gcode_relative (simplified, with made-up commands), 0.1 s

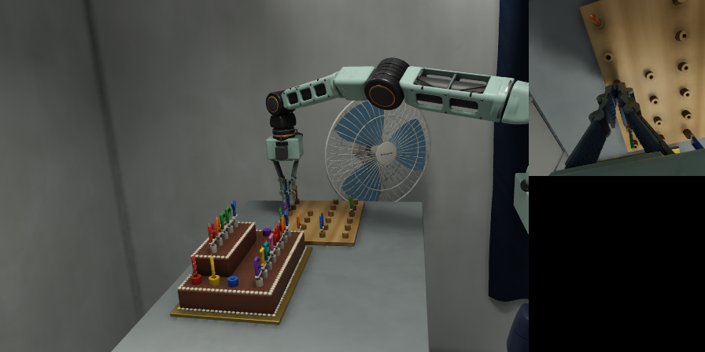R 672 -277 66, 0 0 -100, -100 -1 0, 5. Base. Camera 302 1108 539, 29 -92 -27, -96 -28 -8

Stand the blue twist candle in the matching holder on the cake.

G91 G1 X0.0 Y0.0 Z9.0 A0.0 B0.0 C0.0 S0.0
